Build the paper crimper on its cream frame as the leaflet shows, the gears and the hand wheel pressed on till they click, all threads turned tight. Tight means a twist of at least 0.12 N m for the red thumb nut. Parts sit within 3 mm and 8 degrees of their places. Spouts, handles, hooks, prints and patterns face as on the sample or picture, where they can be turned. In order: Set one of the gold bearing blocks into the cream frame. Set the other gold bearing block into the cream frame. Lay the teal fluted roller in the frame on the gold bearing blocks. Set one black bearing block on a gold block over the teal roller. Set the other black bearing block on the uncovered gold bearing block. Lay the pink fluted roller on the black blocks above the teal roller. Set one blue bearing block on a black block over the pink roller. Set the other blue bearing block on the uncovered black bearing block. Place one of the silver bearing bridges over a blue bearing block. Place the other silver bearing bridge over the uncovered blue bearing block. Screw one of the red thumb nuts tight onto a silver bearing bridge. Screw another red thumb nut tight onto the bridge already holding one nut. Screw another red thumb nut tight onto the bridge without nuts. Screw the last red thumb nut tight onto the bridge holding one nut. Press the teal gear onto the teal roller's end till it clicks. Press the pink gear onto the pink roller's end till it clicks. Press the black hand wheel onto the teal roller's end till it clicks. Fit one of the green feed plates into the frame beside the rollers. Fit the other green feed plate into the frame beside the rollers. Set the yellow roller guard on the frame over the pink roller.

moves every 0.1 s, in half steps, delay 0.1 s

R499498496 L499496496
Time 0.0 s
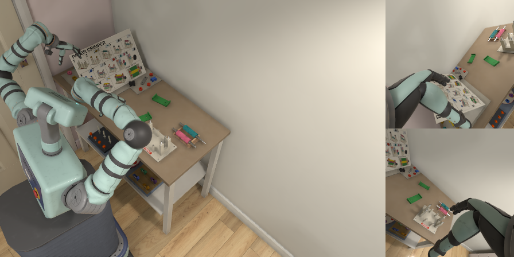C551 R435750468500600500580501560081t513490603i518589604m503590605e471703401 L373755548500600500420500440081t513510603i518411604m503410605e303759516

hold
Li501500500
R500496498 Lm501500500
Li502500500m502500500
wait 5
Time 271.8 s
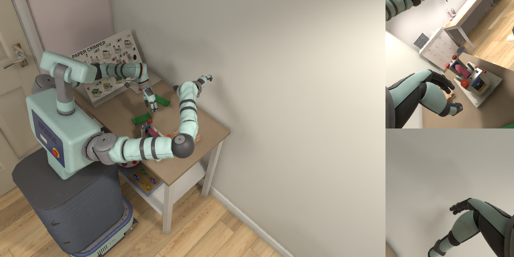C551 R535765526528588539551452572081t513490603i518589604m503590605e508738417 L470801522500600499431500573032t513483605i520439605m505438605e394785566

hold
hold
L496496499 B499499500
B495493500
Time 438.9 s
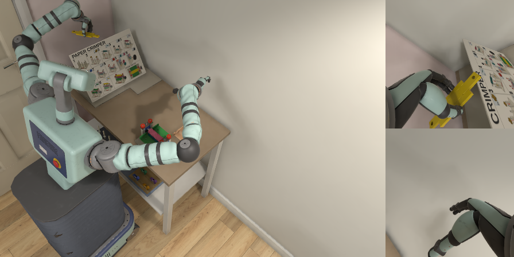C551 R533765522525588541546452575081t513490603i518589604m503590605e513738412 L379765618496599489471488405035t512487605i520440605m505440606e318744557

L557494428500520498500
L555500428498518498500
L555502428498518498500
L555504428500518498500
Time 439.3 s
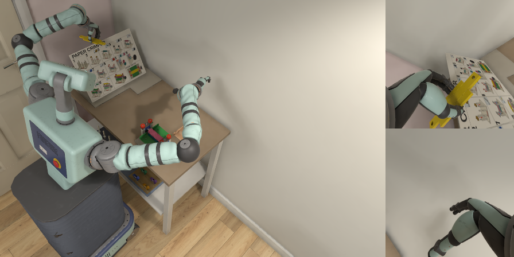C551 R533765522525588541546452575081t513490603i518589604m503590605e513738412 L393764601495600492455490411035t512487605i520440605m505440606e319742557

L555508426500516498500
L555510428500514498500
L553510428500512500500
L553512428498510500500
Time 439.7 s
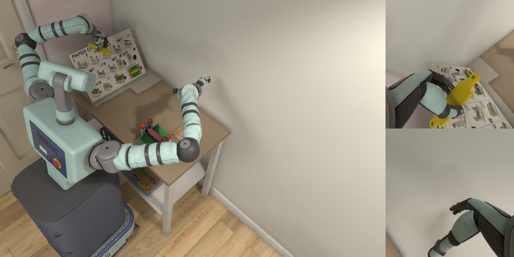C551 R533765522525588541546452575081t513490603i518589604m503590605e513738412 L405767585495600494445492417035t512487605i520440605m505440606e324742560

L553514428498510500500
L552516430500508500500
L552518432500506500500
L552518432
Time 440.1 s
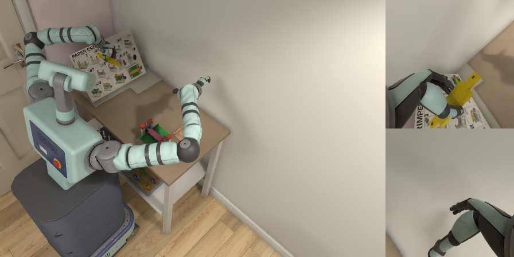C551 R533765522525588540546452575081t513490603i518589604m503590605e513738412 L416770571494600494440491420035t512487605i520440605m505440606e332742562

L552520430500502500500
L550522431500502500500
L550524431500502500500
L552524434
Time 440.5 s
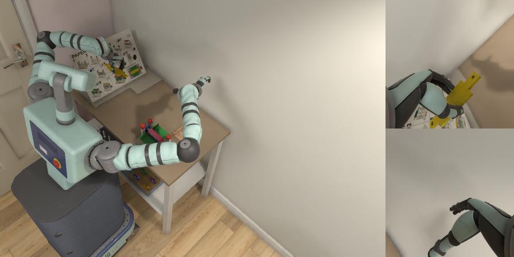C551 R533765522525588541546452575081t513490603i518589604m503590605e513738412 L429776555493600494438492422035t512487605i520440605m505440606e350741565

L552526434
L550526433498500500500
L549526435498500502500
L551526436
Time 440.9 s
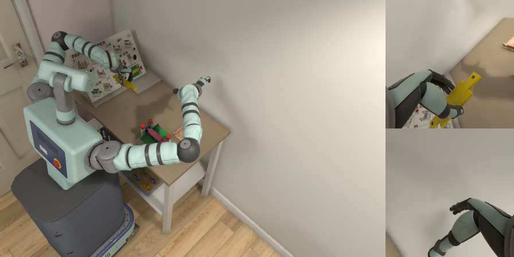C551 R534765522525588541546452575081t513490603i518589604m503590605e513738412 L441783540492600494438491422035t512487605i520440605m505440606e368740563

L552526434
L550526433e579514475
L550524433500502498500e576518472
L548522433501502496500e573514466
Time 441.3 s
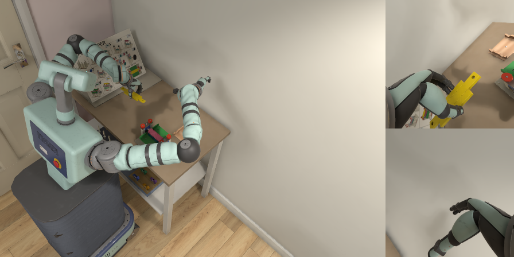C551 R534765522525588541546452575081t513490603i518589604m503590605e513738412 L453790526492599494438490422035t512487605i520440605m505440606e387741557

L548522433501502496500
L548518431503504494500
L546516431503506494500
L544516432503506492500
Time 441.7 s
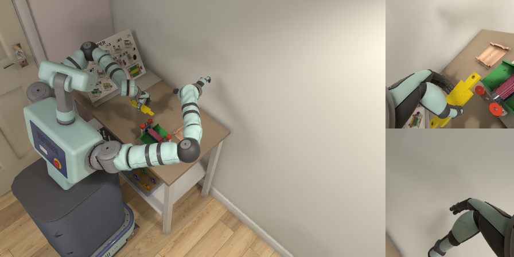C551 R534765522525588541546452575081t513490603i518589604m503590605e513738412 L464794513494600496437492423035t512487605i520440605m505440606e399742549

L542516434503506492500e555524450
L538518442503506494500
L533522451503506494500
L527524460501504494500
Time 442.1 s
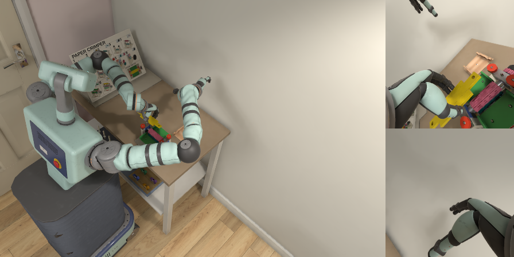C551 R534765522525588541546452575081t513490603i518589604m503590605e513738412 L475800497497600499433498426035t512488605i520440605m505440606e413747536

L522526467501504496500
L516522476
L511518482500502498500
hold
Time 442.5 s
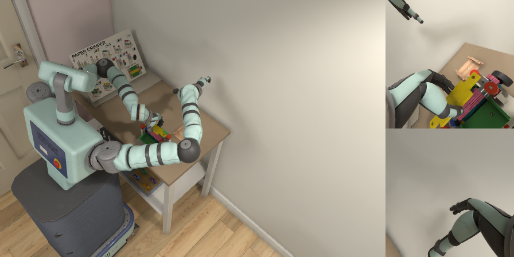C551 R534765522525588541546452575081t513490603i518589604m503590605e513738412 L480805491499600500431500427035t512488605i520440605m505440606e417750531

L498500498
hold
hold
hold
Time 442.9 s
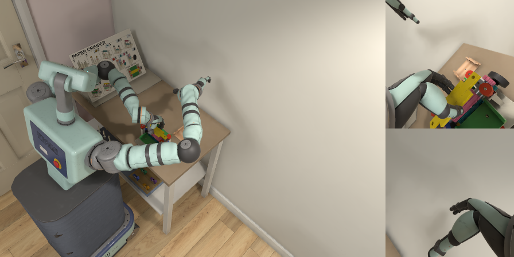C551 R534765522525588541546452575081t513490603i518589604m503590605e513738412 L481807489500600500431500428035t512488605i520440605m505440606e418752530

hold
hold
L494496501
hold
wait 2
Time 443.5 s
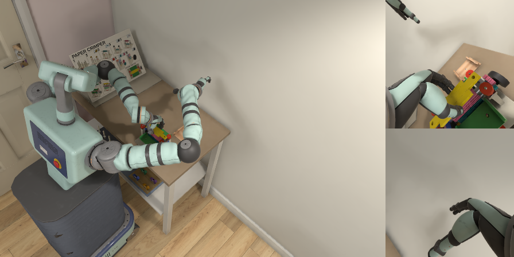C551 R534765522525588541546452575081t513490603i518589604m503590605e513738412 L481807490500600500431500428035t512488605i520440605m505440606e418751530

L498498500502500500500
L500500502506500503500
L502502502507500505500
L502504500507500505500
L502504500508500503500t501490499
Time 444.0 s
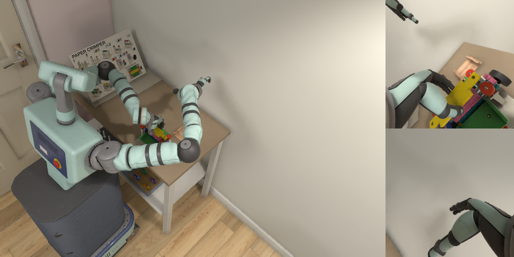C551 R534765522525588541546452575081t513490603i518589604m503590605e513738412 L481808490497600504431501428035t512488605i520440605m505440606e419751528

L500504502
L496504499
L496504499
L496506499
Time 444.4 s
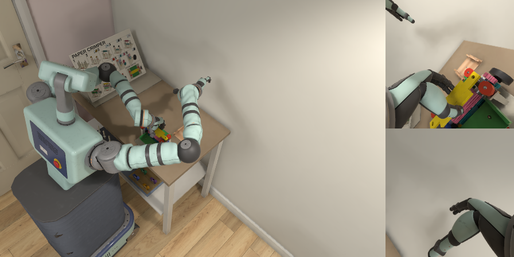C551 R534765522525588541546452575081t513490603i518589604m503590605e513738412 L482810490496600507431502428035t512488605i520440605m505441606e420752527

L498506500
L498504500
L496504499
L496504499
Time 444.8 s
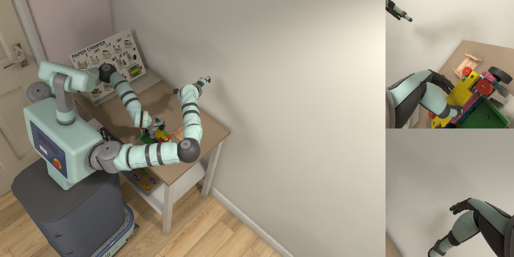C551 R534765522525588541546452575081t513490603i518589604m503590605e513738412 L482812490496600507431502428035t512488605i520440605m505440606e420753527

L498500500
hold
hold
hold
